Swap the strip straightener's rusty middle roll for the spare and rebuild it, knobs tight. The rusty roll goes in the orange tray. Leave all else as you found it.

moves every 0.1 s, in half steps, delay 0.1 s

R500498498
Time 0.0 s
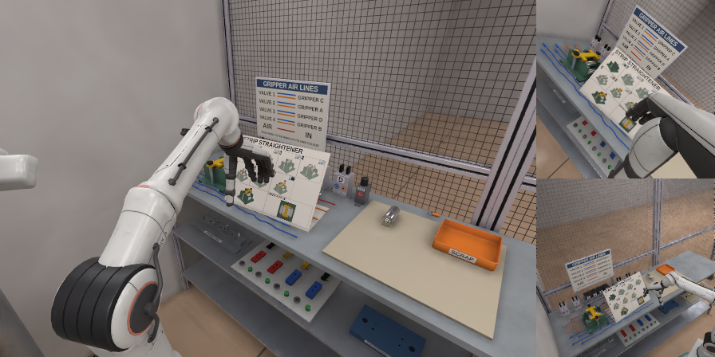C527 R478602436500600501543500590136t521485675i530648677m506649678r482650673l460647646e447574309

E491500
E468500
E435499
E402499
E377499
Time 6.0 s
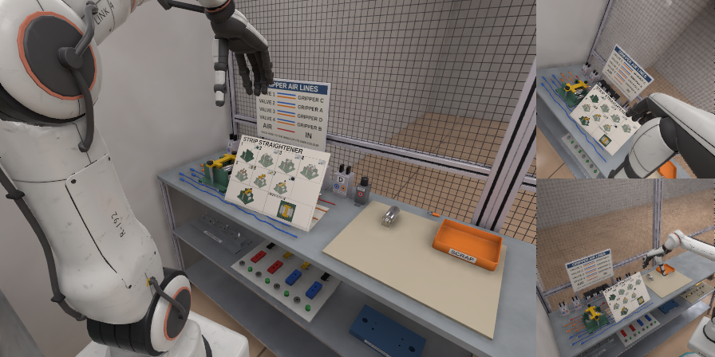C527 R478530436500600500543500590136t521485675i530648677m506649678r482650673l460647646e447502309

B519517500
B526523500
B532528500
R500500503 B538533501
B542537501
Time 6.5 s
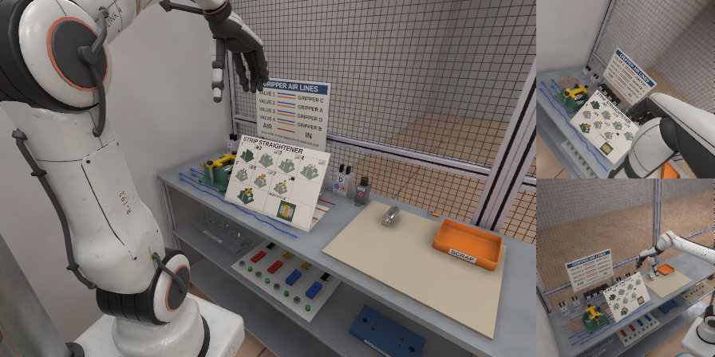C527 R474530450500600501543499590136t521484675i530648677m506649678r482650673l460647646e443502323

B546541500
B549543500
B550544501
B550544501
B549544500
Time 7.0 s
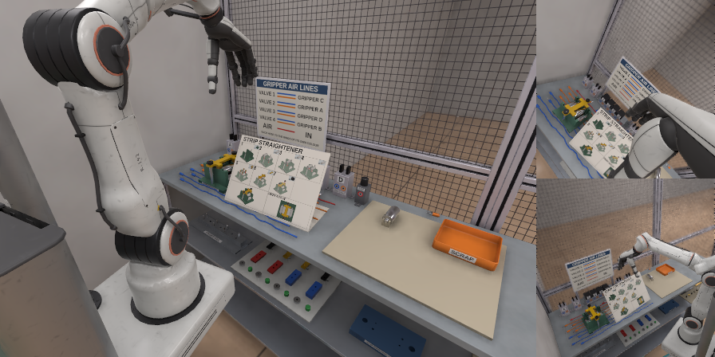C527 R464530484500600501543500590136t521484675i530648677m506649678r482650673l460647646e434502356

B548542500
B545539501
B541536501
B535532500
B530526500
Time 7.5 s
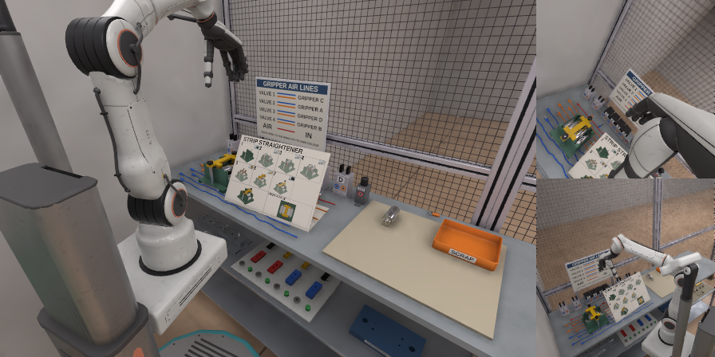C527 R454530517500600500543500590136t521484675i530648677m506649678r482650673l460647646e424502389

B523520500
B516514500
B509508500
hold
hold
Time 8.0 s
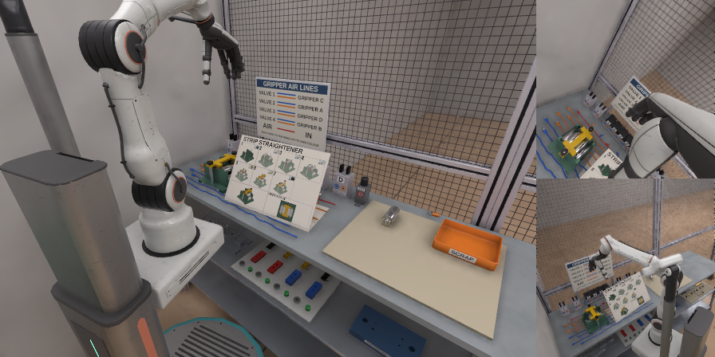C527 R450530531500600500543500590136t521484675i530648677m506649678r482650673l460647646e420502404

hold
hold
hold
Rr500499500
Ri502500500m501500500r500474501l501492504
Ri503500500m502500500r501432485l504456508
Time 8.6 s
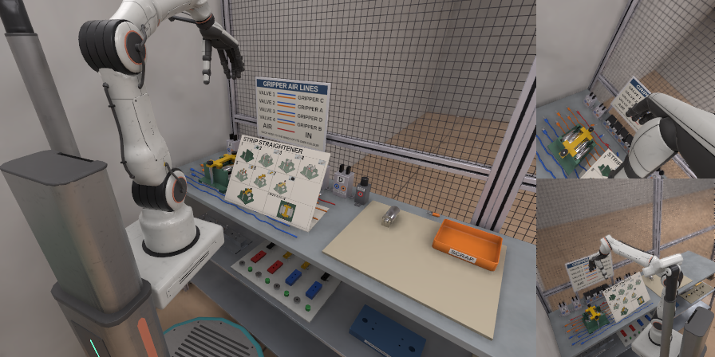C527 R450530531500600500543500590136t521484675i530648677m506649678r482650673l460647646e420502404

Ri503500500m503500500r503412443l509416484
Rr503438428l509419444
Rr502476440l507455433
Rr501498474l502490458
Rl500502485
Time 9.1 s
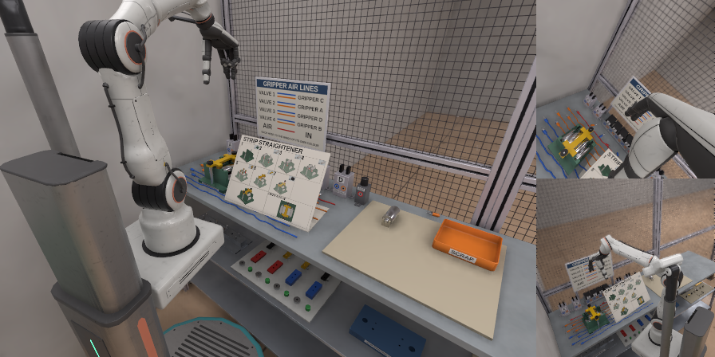C527 R450530531500600500543500590136t521484675i533648677m509649678r485557603l470553601e420502404

R501502498t500502501i500495501m500498500r500500497l500502495
R502522510500502500500t500507501i500489501m500492500r500500498
R503546524500504500500t500512502i501486501m500488500
R504570535500506500500t500514501i501489500m500488500
R506584539500508500500i500489500m500488500
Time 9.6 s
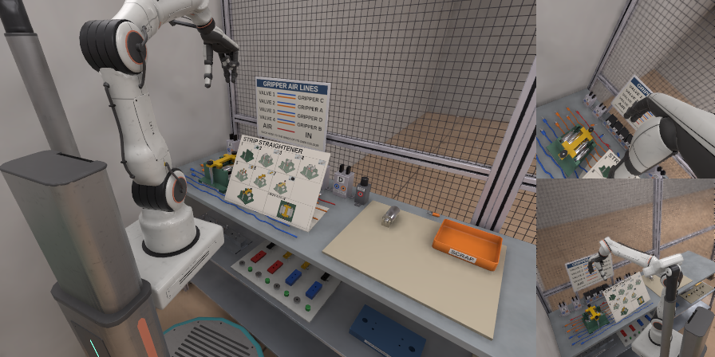C527 R450535533500600500544500590129t521490676i533637678m509642678r486557594l469556585e420501405

R506588542500508500500i500489500m500488500
R505590544501508498500i500489500m500488500
R503590542503510500500t500501498i500489500m500488500
R503590542503510500500t500507499i500489500m500488500
R505590544503508500500t500511500i500489500m500488500
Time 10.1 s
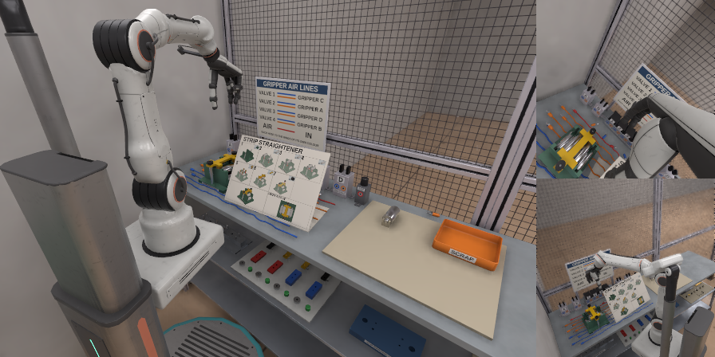C527 R451559545500600499551501586099t522501677i534620678m509623678r486557594l469556585e422501413

R505588544503508500500t500511500i500488500m500488500
R506588542501510498500t500512500i500488500m500488500
R506588542501508498500t500511500i500494500m500488500
R505590544503508500500t500511500i500494500m500495500
R504588541503508500500t500511500m500495500
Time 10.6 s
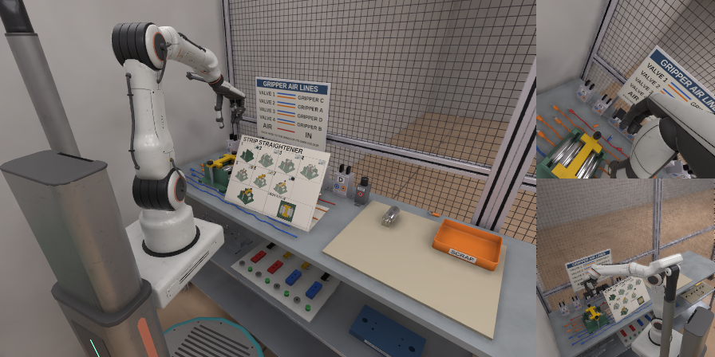C527 R452584558500600499558501581064t522518677i534602678m509604678r486557594l469556585e424502428

R504586541503508500500t500511500
R504584541503508500500t500503499i500497499
R504568532504508498500t501518497i499490498m500490497r500501497l501500497
R502548523504506498500t500503500i500501500m501500500r500500499l501500500
R501524511t499502501i500503501
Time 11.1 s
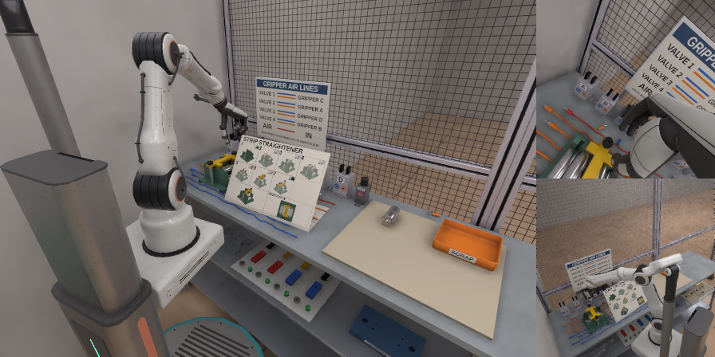C527 R454607569499600499564501577044t522531676i533596677m509597677r486557594l469556584e426506445

Rr500500502
Rr500500501
R503496497500500500500
hold
Rt500501500
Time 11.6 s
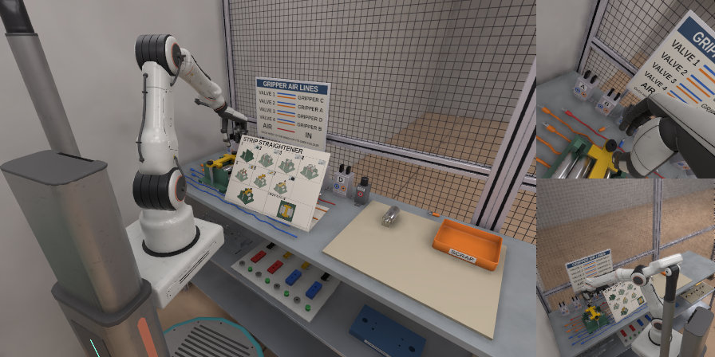C527 R454610571500600500565500576045t521533677i533599678m509599678r486557594l470556585e426507447

R500498497
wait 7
R501496496
R502494494
hold
hold
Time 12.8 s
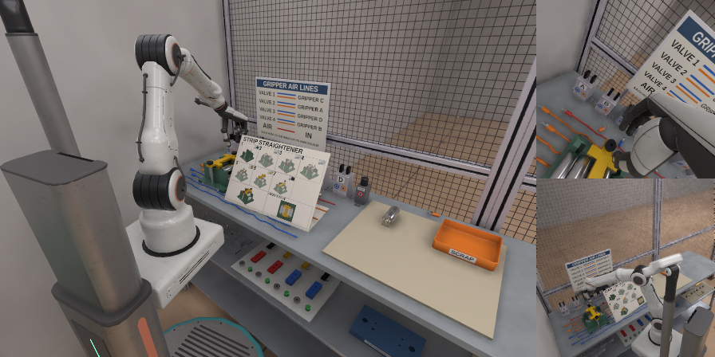C527 R454610571500600500565500576044t521534677i533599678m509599678r486557594l470556585e426507447

hold
R500520500
R497540503
R496548502
R497542500
R498536499
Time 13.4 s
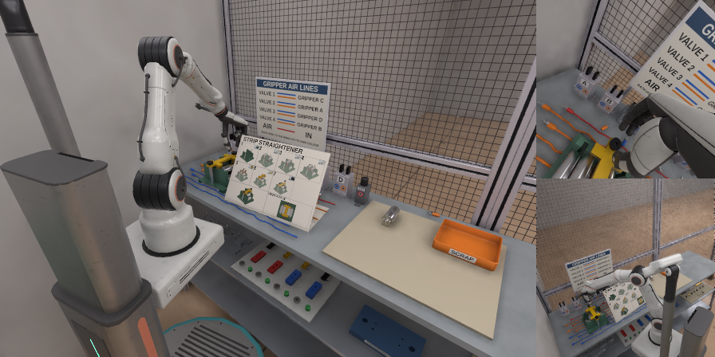C527 R453617572500600499565501576044t521534677i533599678m509599678r486557594l470556585e426509451

R500528497
R500516497
hold
R501506496501502498500t501500500
hold
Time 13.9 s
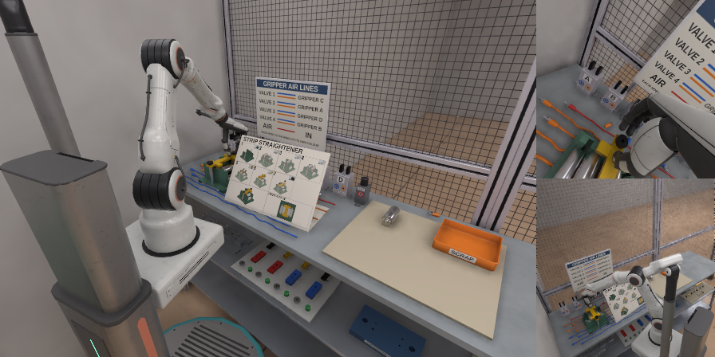C527 R453623572499600500565501576044t521534677i533599678m509599678r486557594l470556585e426510453

hold
R500502497t501503500i500496500m500497500
R500500497t501505500i500494500m500495500
Ri500494500
Rt501505500i500496500m500496500
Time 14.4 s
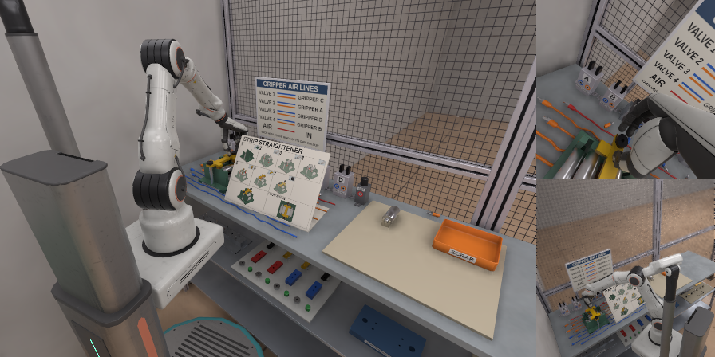C527 R453623572500600500565500576038t521536677i533595678m509595678r486557594l470556585e426510453

Rt501505499i500497499m499498499
Rt502519495i499490497m499491497r500501497l500500497
R501500498t502525493i499487496m499489496r500500496l501500496
Rt503531489i498484495m499485494r500500496
Rt503532488i498485495m500488495r500500496l501501496
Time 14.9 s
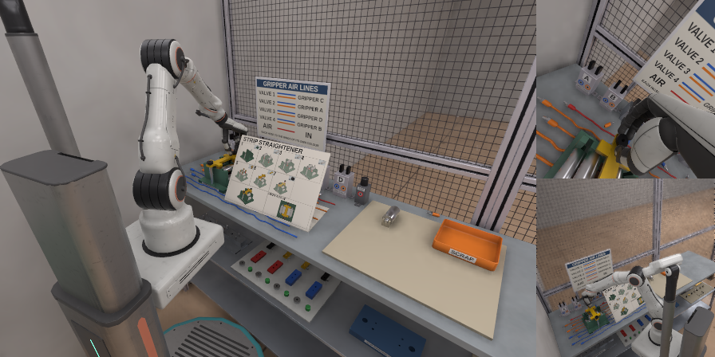C527 R453623572500600500565500576021t522545675i533587677m508587676r486557591l470556582e426510453

Rt504535486i497483494m500487494r500500496l501501496
Rr500500496
Rt504537486i497481494m499485494r500501496l500501497
Rr500501496l500501497
R501496498500496500500r500501496l500501497
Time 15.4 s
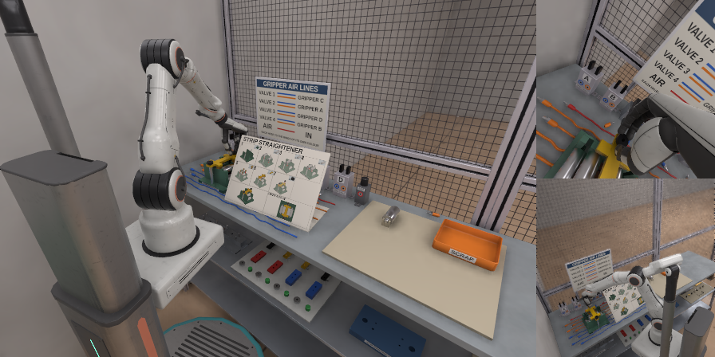C527 R453623572500600500566500576019t522546675i533587677m509586676r486557585l470557577e426510453

R501498498500484500500r499501496l500501497
R501498498500470500500
R501498498500462500500
R501498498502460501500i497480493r500502499l500501499
R501498498502462501500
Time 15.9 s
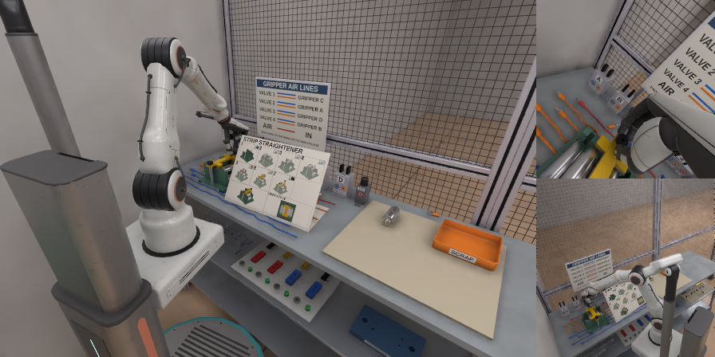C527 R453623572501600499546500589019t523546675i533587678m508586676r486558581l469559573e428509451

R501498498502468501500
R501498498500470503500r499502499
R501498498500470503500
R501498498500470500500
R501498498500470500500
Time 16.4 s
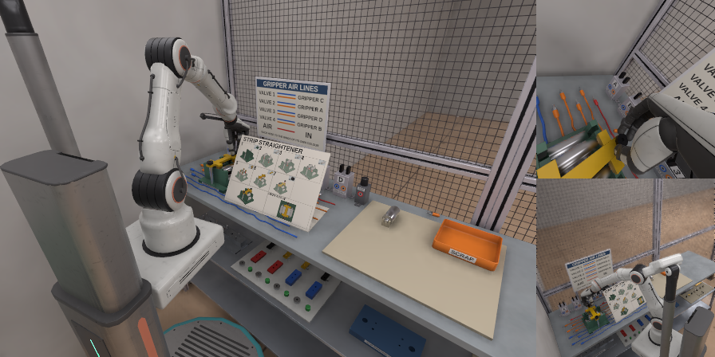C527 R453623572500600500517500599019t523546675i534587678m508585676r485561580l469560572e431509450

R501500498500466503500
R501500498500462503500
R501498498502462501500
R500498500502462501500
R500498500499468502500
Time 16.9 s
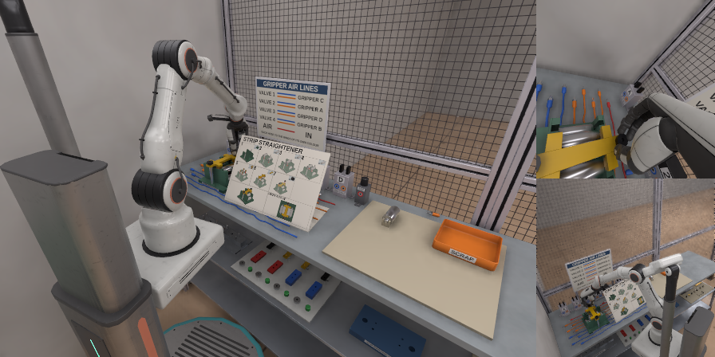C527 R453623572501600500483500599019t523546675i534587678m508585676r485561580l469560572e435511453

R500498500499482502500
hold
hold
Rt501532488i497483494m500489496
Rt500514496i499493498m500495498
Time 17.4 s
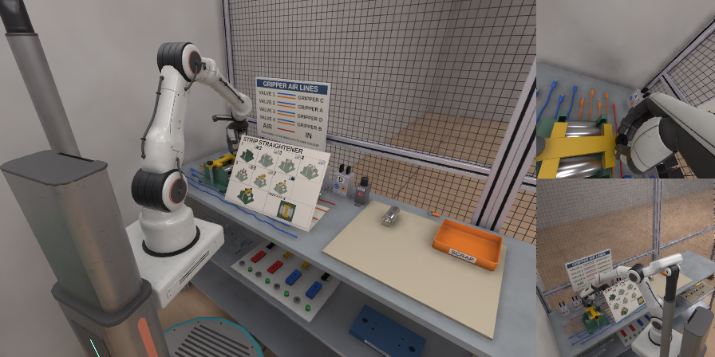C527 R453623572500600500472500596019t523546675i534587678m508585676r485561580l469560572e437512455

Rt500499500i500501500m500500499
Rt500499500m500501500
R500500497t500499500i500502500m500502500
Rt500499500i500502500m500502500
Rt500496500i500505500m500505500r500500501l500500501
Rt499494500i500506500m500507501r500500504l500500504
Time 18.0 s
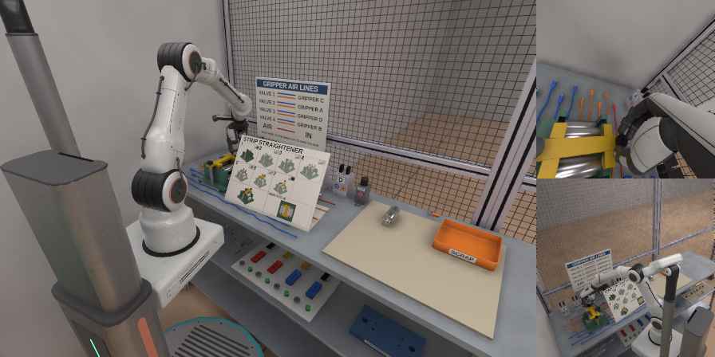C527 R453623572500600500472500596025t523543676i534590678m509588676r485561580l469560572e437512455

Rt498493500r500499506l501497507
Rt498494501r500497510l502495506
R501498496t498495501m500502501l501497506
R522496487r500499503l501499505
R545496476r500500503
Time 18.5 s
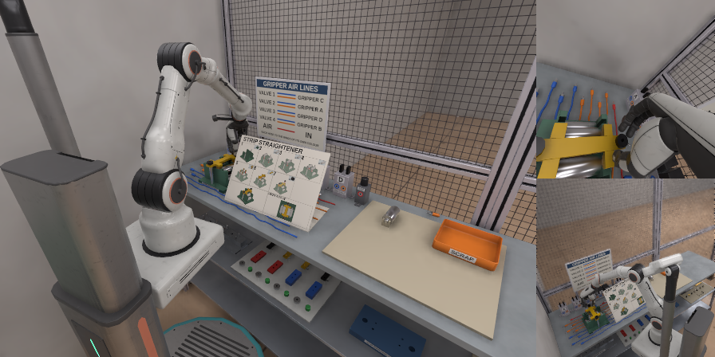C527 R454623572500600500472500596039t521535676i534595678m509595677r485558590l469555581e437512455

R506496468t499500500l501500503
R444498467t500502500i498493499
R426500497t501503500i498488498r500499502
R450502533i499491499
R516502551i500499500m501493498
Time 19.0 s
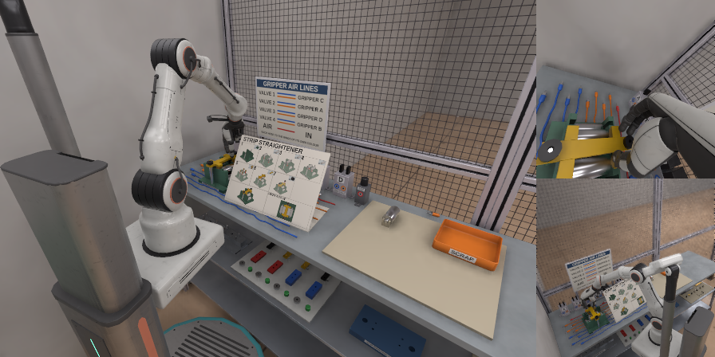C527 R448622569501600500472500596039t521536677i533595678m508598678r486558593l470555585e434510451

R574498540m501499500
R578496496i500502500
R543496453t496505499m500501500
R480496440i500501500
R426496457
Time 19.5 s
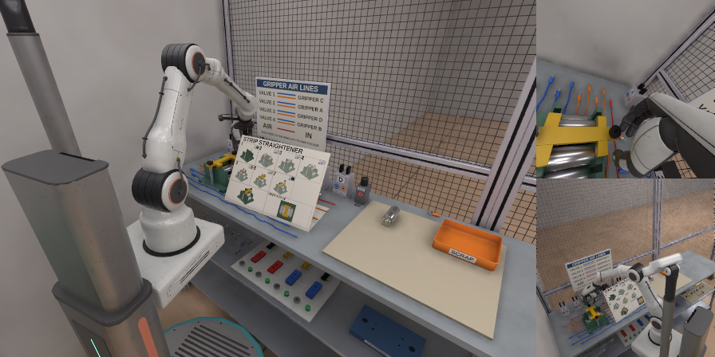C527 R460622570500600500472500596040t521537677i533601679m509595678r486557594l470555585e439513455

R420502494i500489498
R449502535i500491499
R516502551i500498500m500493499
R572500539i500501500m500499500
R576498495i500502500
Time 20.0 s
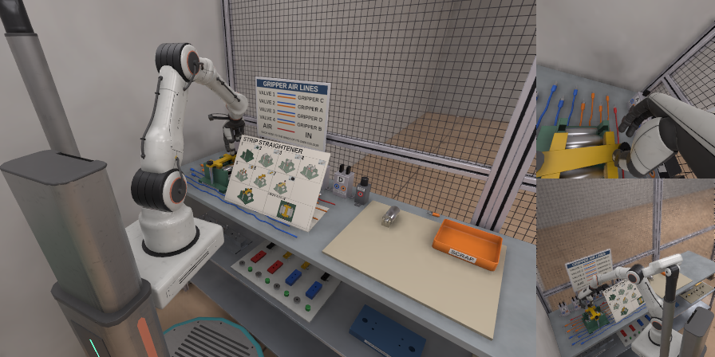C527 R451623575500600499472501596039t525534677i534594678m509595678r486557594l470555585e435512456

R545496454t496505499
R482496442t500501500
R427494456
R420500494i500489498
R449502535i499491499
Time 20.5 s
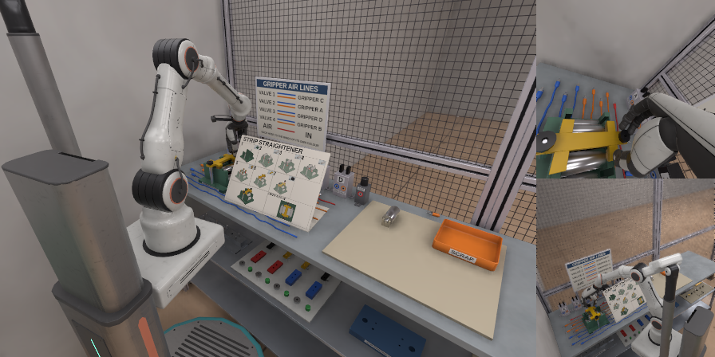C527 R451622568500600501473499596043t521537677i534598678m509604680r486557594l470555585e435510451

R518502553i500498500m500493498
R574500540i500501501m500499500
R578498496i500502500
R545496454t496506499
R481496439t499502500
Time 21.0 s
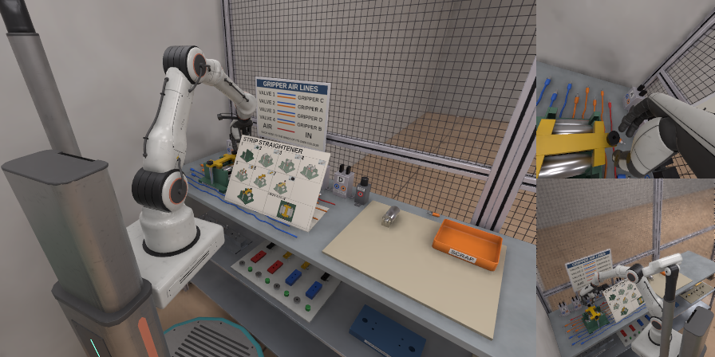C527 R459623574500600499472501596038t522536677i534595678m509595678r486557594l470555585e439514458

R427496456
R420500494i500489499
R449502535i499491499
R516502551i500498500m500493498
R572500539i500501500m500499500
